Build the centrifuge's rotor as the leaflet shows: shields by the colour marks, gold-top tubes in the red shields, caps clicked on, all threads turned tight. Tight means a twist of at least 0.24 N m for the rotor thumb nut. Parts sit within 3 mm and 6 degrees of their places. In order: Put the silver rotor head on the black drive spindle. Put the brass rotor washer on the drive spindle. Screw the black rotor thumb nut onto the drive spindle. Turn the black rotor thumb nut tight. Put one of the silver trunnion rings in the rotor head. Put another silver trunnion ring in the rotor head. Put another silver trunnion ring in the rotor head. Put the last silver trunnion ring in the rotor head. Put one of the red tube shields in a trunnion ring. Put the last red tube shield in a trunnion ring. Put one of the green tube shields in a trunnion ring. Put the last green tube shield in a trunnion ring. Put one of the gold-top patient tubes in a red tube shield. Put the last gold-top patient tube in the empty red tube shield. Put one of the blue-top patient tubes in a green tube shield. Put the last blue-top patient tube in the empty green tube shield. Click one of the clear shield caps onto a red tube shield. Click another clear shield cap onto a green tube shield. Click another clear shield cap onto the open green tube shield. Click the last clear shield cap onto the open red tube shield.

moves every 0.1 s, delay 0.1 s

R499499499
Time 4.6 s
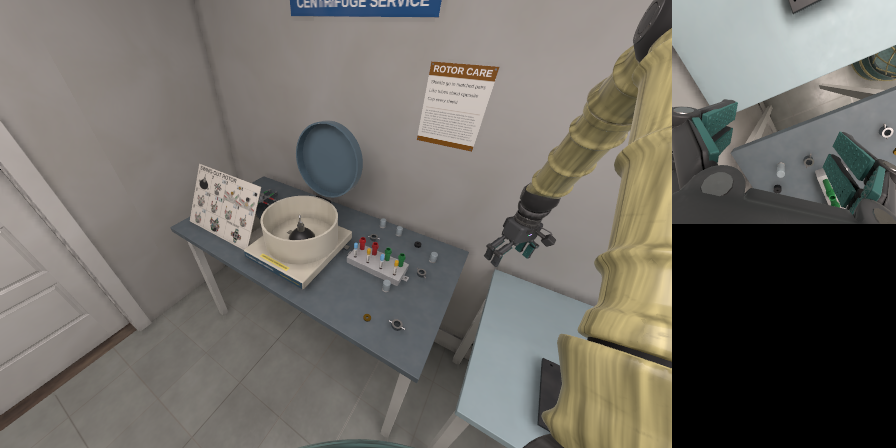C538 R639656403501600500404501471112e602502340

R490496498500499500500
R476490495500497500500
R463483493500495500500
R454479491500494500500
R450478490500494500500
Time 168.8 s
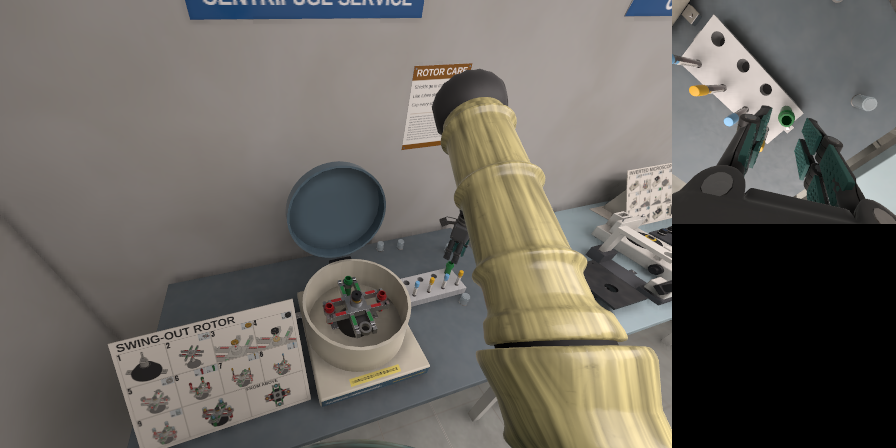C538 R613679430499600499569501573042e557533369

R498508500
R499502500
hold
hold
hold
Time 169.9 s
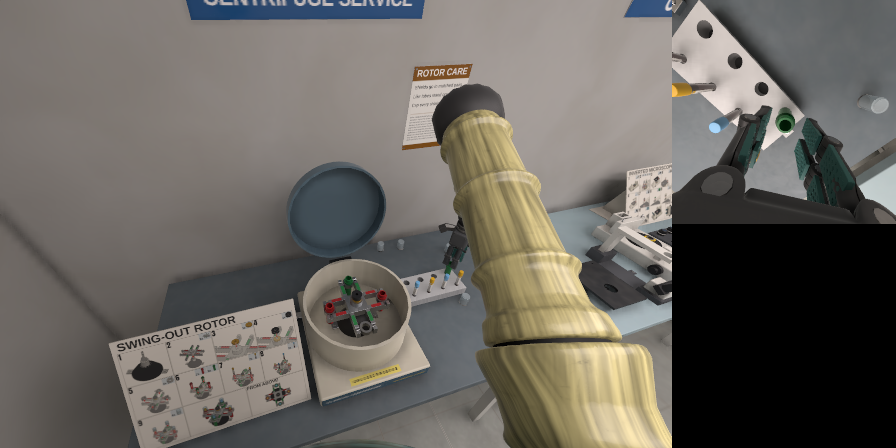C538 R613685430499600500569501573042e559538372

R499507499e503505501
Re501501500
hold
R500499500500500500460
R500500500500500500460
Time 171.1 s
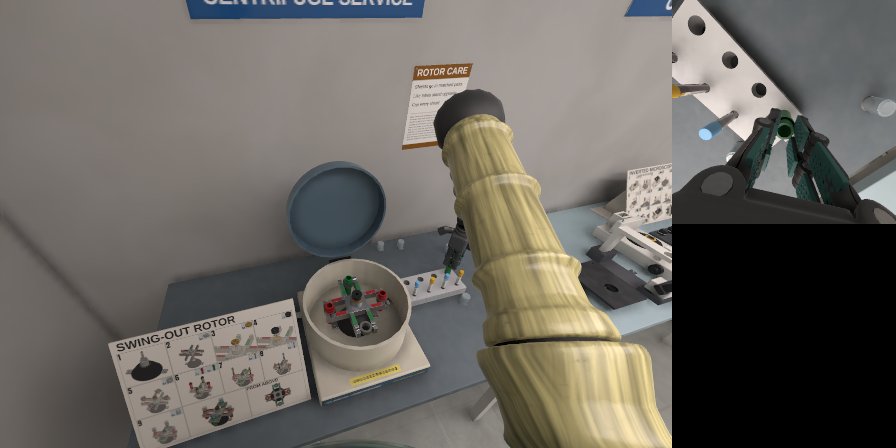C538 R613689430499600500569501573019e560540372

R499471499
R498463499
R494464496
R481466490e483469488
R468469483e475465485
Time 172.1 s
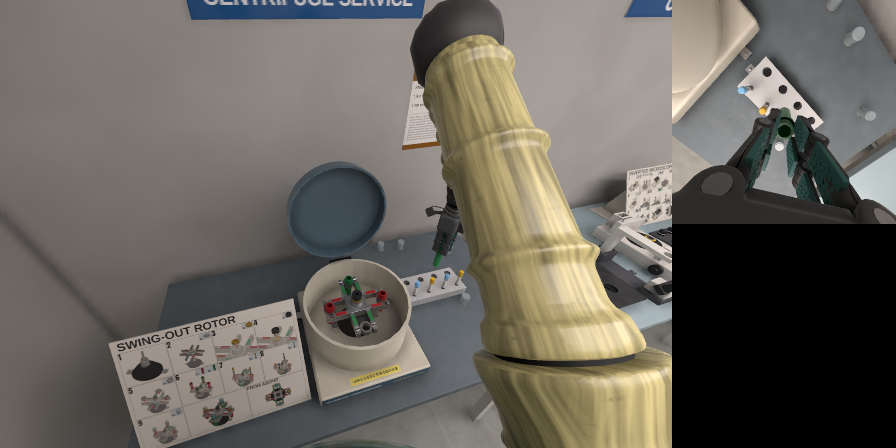C538 R591657417500600501569500573019e541510358

R460473472e467471473
R459475470e468473471
R459477469e468475470
R459480467e468476469
R459483465e470478468
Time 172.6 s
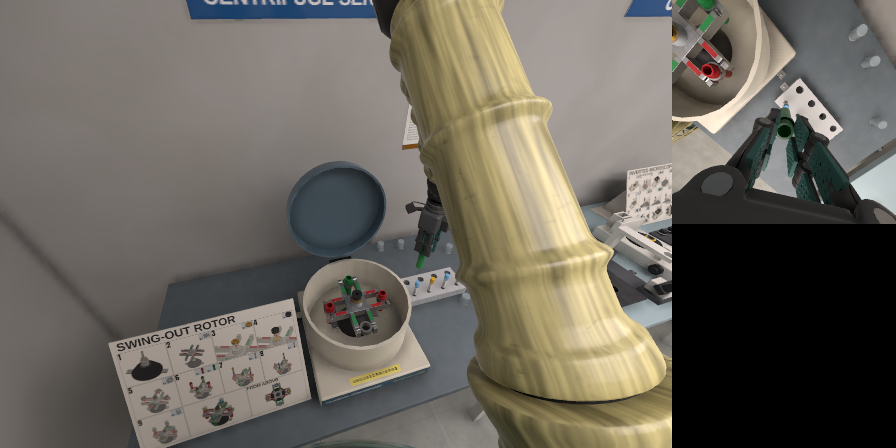C538 R569643401500600501569500573019e524494343

R459487463e471480468
R460490461e472483468
R460495461e475485470
R460499460e478488471
R462503459e480490474
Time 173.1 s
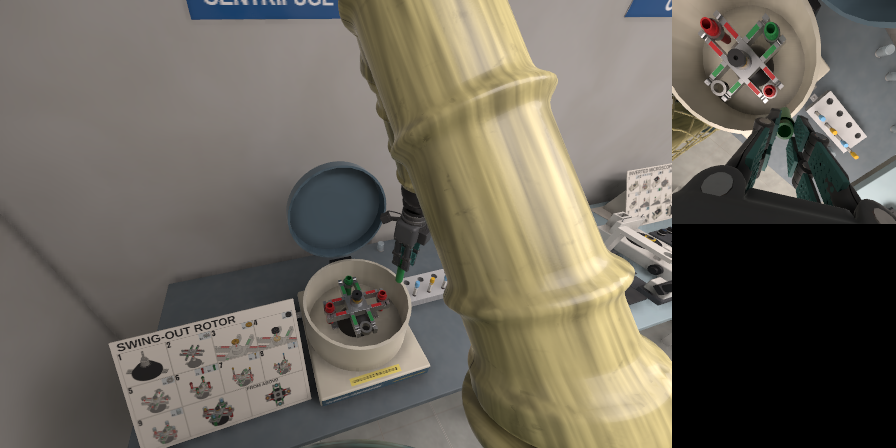C538 R550638383500600501569500573019e508484325

R463507459e486491477
R464511459e501488483
R466513460e505490489
R471514466e503494494
R477514474e502499500
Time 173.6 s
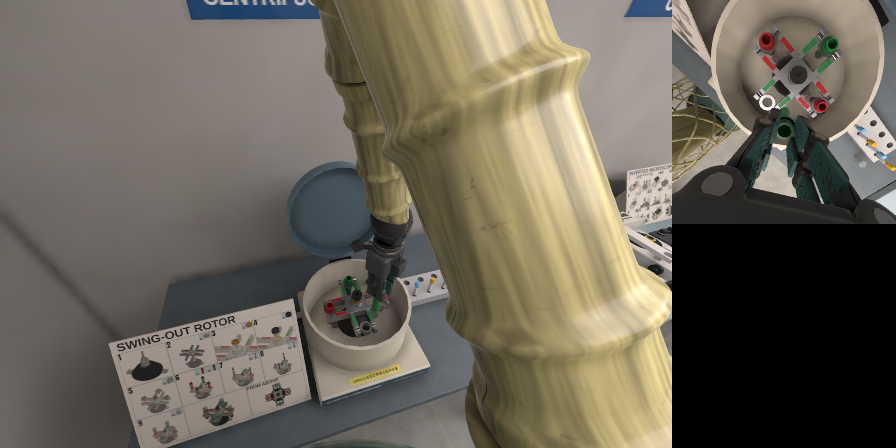C538 R530643361500600501569500572019e503478314

R486512486e504502506
R495510495e506503510
R500509499e508504511
R500508500e507504510
R499505500e504503506
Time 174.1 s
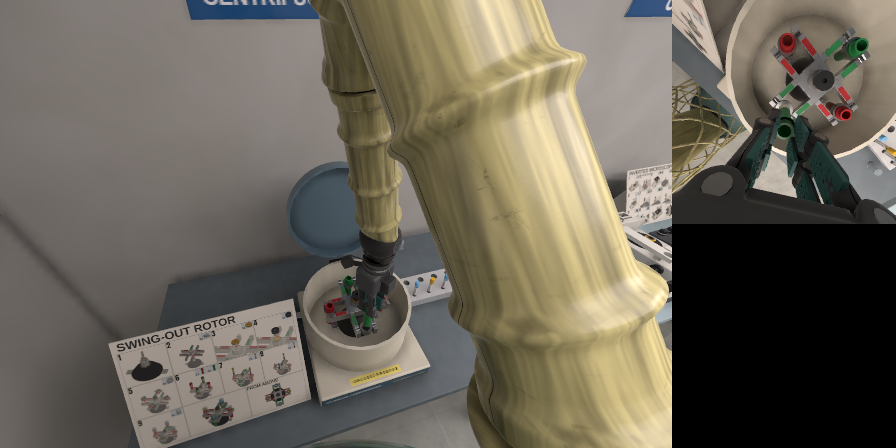C538 R524650354499600500569501573019e504479317

Re501501502
R500499500
hold
hold
hold
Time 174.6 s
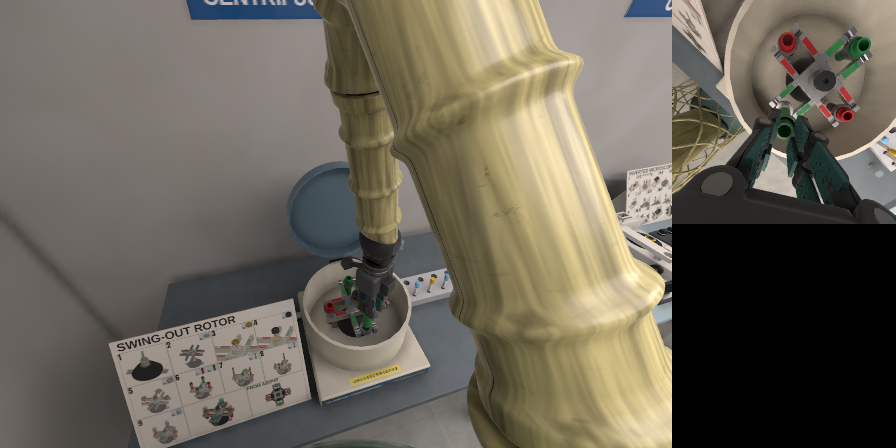C538 R524650354499600500569500573019e505479318

hold
R499504500
R499510500
R500514500
R500514500
R500508500
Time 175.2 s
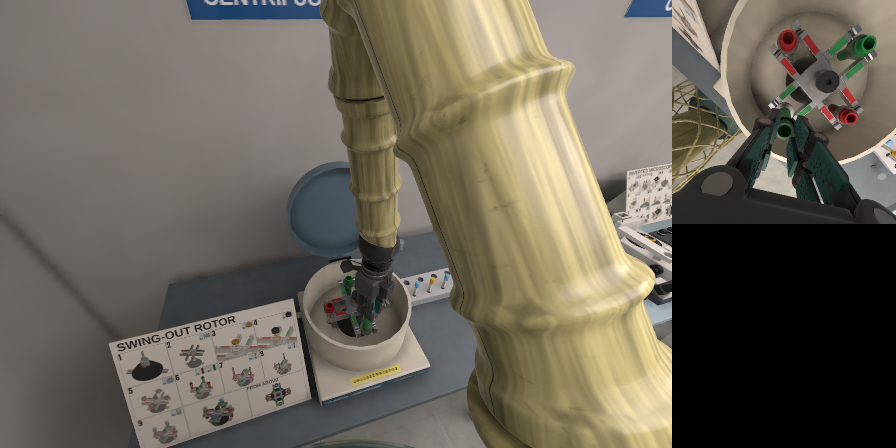C538 R524654354499600500569500573019e508482323

hold
hold
R500511499
R500523499
R501526500
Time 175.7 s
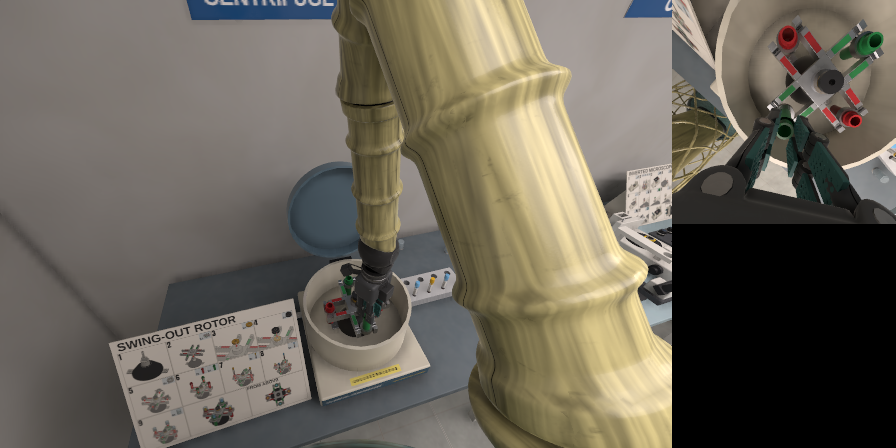C538 R524658355499600500569500573019e512484328

R501522500
R500515499
R500510499
R500506500
hold
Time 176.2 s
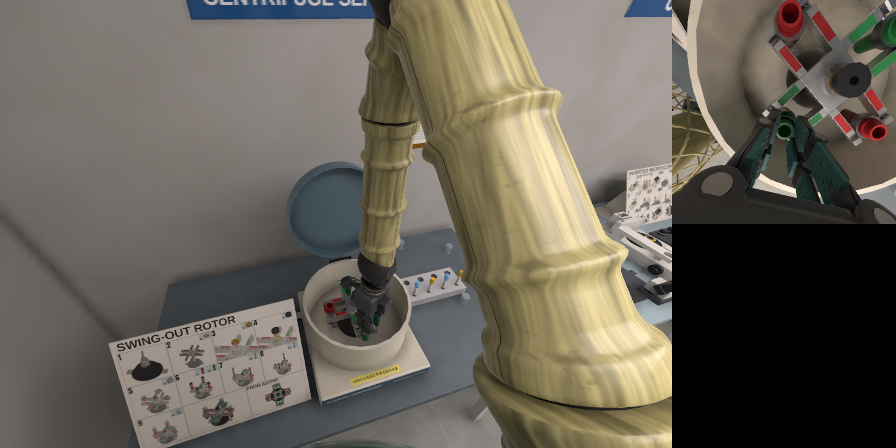C538 R524669354499600500569500573019e523492341

hold
hold
hold
hold
hold
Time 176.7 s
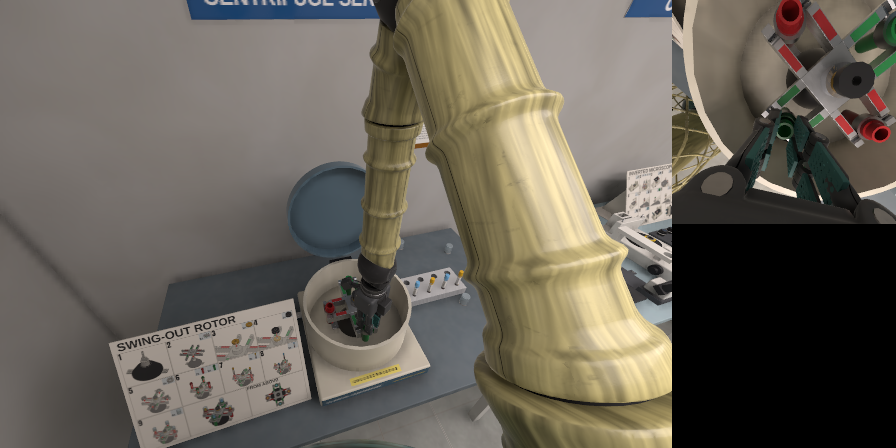C538 R524669354499600500569500573019e524492341

hold
R499501500
R499502500500500500519
hold
hold
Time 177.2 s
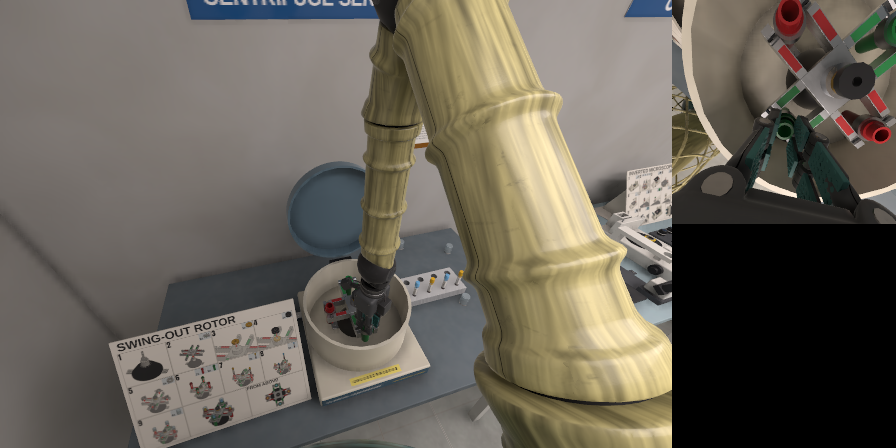C538 R524670354499600500569501573024e524492341

hold
R500498500500500500497
R504488504
R510477510
R521475520500502500500e478486478
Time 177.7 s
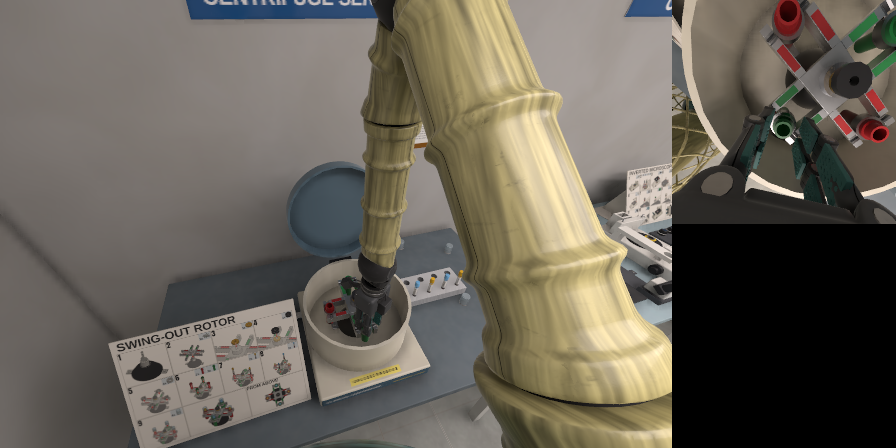C538 R524668355499600500569501573036e522491339

R531479529500505500500e486494488
R537485534499506500500e493500497
R539488536500505499500e498504503
R538491535500505499500e502507508
R537492534500505499500
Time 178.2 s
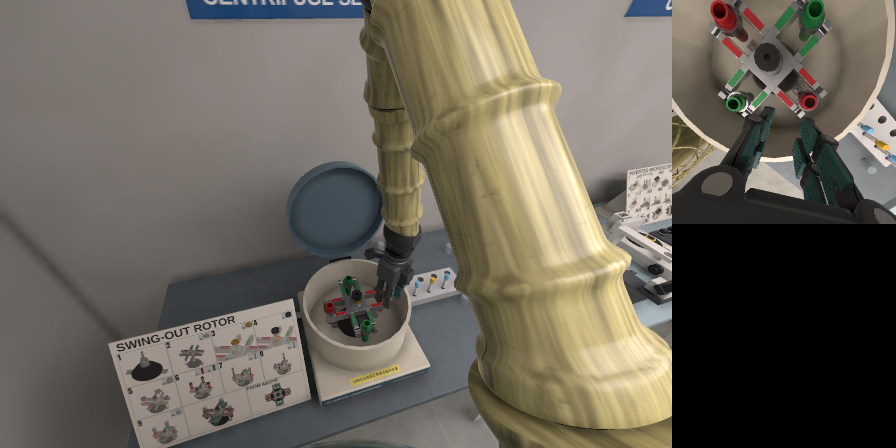C538 R541657370499600500574501567035e516488334

R539497535500506499500
R541502535501506500500
R541509533501506500500
R541514531500505499500
R538519529500505499500
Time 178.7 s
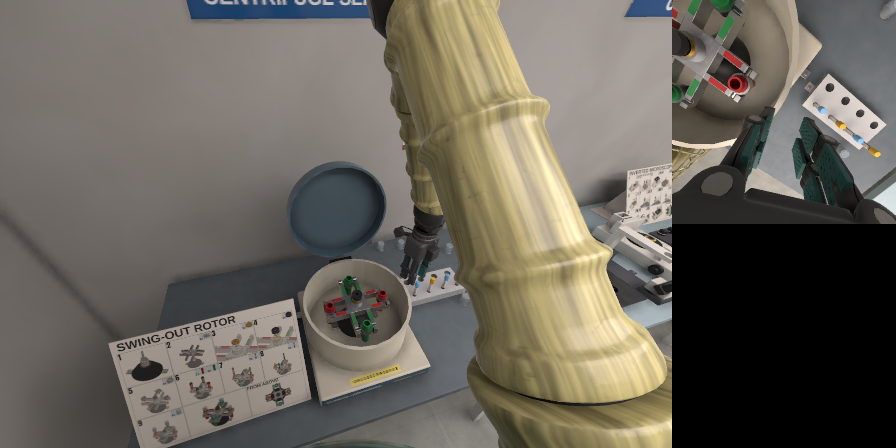C538 R560656387499600500580501560035e523495344

R537522528501505499500e528526527
R538525527501504500500
R536525524501502500500
R529524519
R518520513
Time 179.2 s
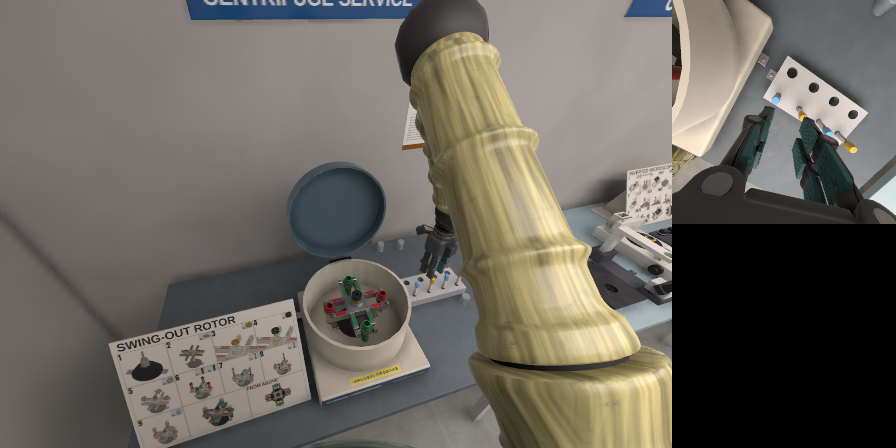C538 R583669404499600499585502553035e536511358

R508516506
R501513501
R499508499
hold
hold
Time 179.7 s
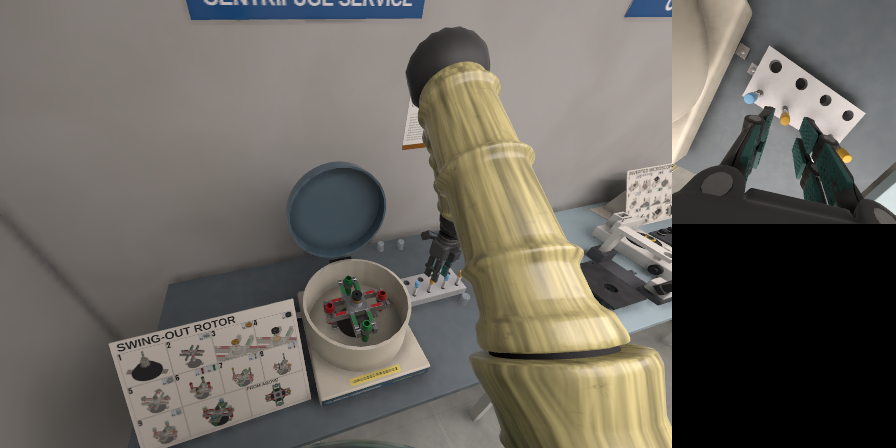C538 R589678407499600499585501553035e542519363

hold
hold
hold
hold
R500510501
R499520501
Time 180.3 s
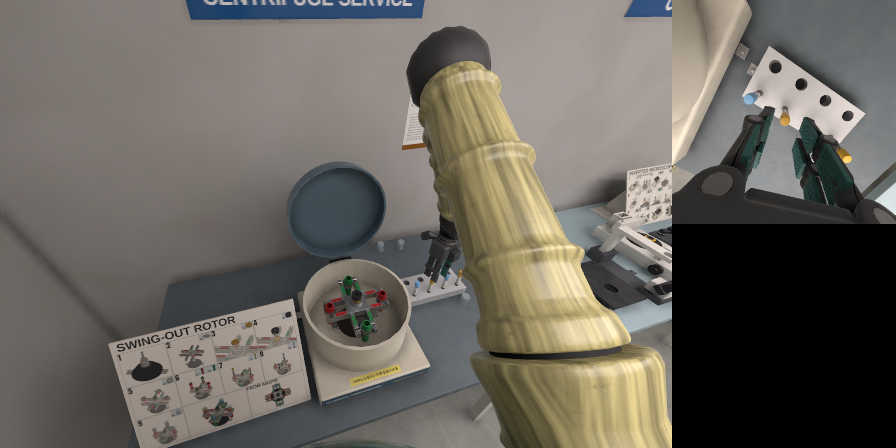C538 R589678407499600500585501553035e542519363

R500522500
R500516500
R499508499
hold
hold
